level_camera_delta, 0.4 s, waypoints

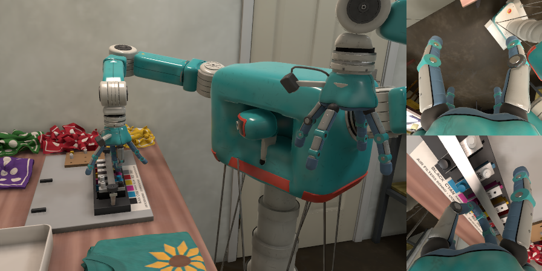R -234 402 946, 1 100 -1, -53 2 85, 0, tips 0 -5 122, 82 0 119, 0 2 121, -84 0 118. L 219 188 524, 0 100 -1, -64 1 77, 126, tips 0 73 123, 73 0 123, 0 -73 123, -73 0 123. Base. Camera 488, 1 30 95, 100 -3 0

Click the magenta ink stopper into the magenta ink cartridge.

R500493500501500500501t500524481i498500501m500468470r498500498 L497500499500500500500
